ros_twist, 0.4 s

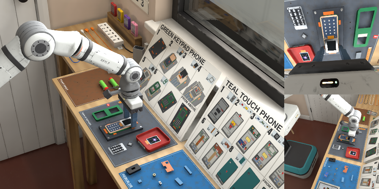R 713 -1 33, -1 0 -100, 2 100 0, 50. Camera 126 -1155 1133, 39 70 -60, 88 -48 1

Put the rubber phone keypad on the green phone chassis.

twist: {linear: {x: -0.015, y: -0.011, z: 0.033}, angular: {x: 0.00, y: 0.00, z: 0.00}}
gripper: {position: 0.050}
